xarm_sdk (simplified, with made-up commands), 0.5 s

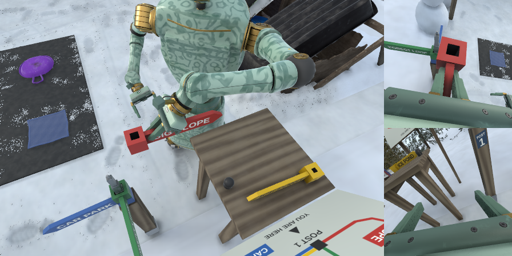R 310 -215 695, 66 68 -31, 62 -73 -28, 110. L 620 -19 1018, 44 -55 -71, -78 -62 0, 16. Base. Camera 921 193 1565, -54 -15 -83, -28 96 1
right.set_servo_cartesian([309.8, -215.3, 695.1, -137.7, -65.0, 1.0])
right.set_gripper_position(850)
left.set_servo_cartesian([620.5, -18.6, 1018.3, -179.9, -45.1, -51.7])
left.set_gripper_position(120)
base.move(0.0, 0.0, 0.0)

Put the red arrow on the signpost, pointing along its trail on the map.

right.set_servo_cartesian([309.8, -215.2, 695.1, -137.8, -65.0, 1.0])
left.set_servo_cartesian([661.9, -81.8, 1026.9, -179.7, -45.2, -49.0])
left.set_gripper_position(2)
base.move(0.1, 0.1, 0.0)
